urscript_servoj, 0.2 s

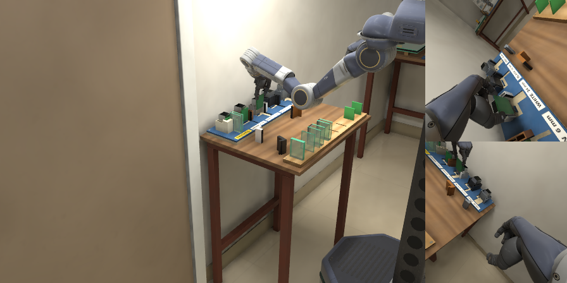R joints 100 88 -99 120 80 -46 7, 388 -338 179, -1 1 -100, 97 25 0, 25, tips 15 19 124, 15 75 126, 7 43 74, -10 40 66, -21 39 59. L joints 2 53 -12 50 46 -87 -84, 622 69 110, 20 0 -98, 0 100 -1, 26, tips 15 -19 124, 15 -74 125, 7 -45 63, -10 -43 56, -22 -42 51. Torso joints 647. Base. Camera -464 1627 880, 59 -66 -46, -76 -65 -3
servoj([1.7507, 1.5397, -1.7288, 2.0886, 1.3950, -0.8087, 0.1246]) # right
rq_move(189) # right
set_thumb([0.015, 0.019, 0.124]) # right
set_index([0.015, 0.075, 0.126]) # right
set_middle([0.007, 0.043, 0.074]) # right
set_ring([-0.010, 0.040, 0.066]) # right
set_little([-0.021, 0.039, 0.059]) # right
servoj([0.0422, 0.9258, -0.2121, 0.8805, 0.7951, -1.5119, -1.4574]) # left
rq_move(187) # left
set_thumb([0.015, -0.019, 0.124]) # left
set_index([0.015, -0.074, 0.125]) # left
set_middle([0.007, -0.045, 0.063]) # left
set_ring([-0.010, -0.043, 0.056]) # left
set_little([-0.022, -0.042, 0.051]) # left
set_torso([0.647])
set_base([0.000, 0.000, 0.0000])

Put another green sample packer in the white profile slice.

servoj([1.7502, 1.5394, -1.7289, 2.0877, 1.3953, -0.8086, 0.1241]) # right
rq_move(188) # right
set_index([0.015, 0.075, 0.125]) # right
servoj([0.0295, 0.9416, -0.2162, 0.8228, 0.7914, -1.4869, -1.4753]) # left
rq_move(227) # left
set_thumb([0.017, -0.040, 0.119]) # left
set_index([0.017, -0.054, 0.121]) # left
set_middle([0.007, -0.044, 0.063]) # left
set_ring([-0.010, -0.044, 0.056]) # left
set_little([-0.021, -0.041, 0.052]) # left
set_base([0.000, 0.000, -0.0002])
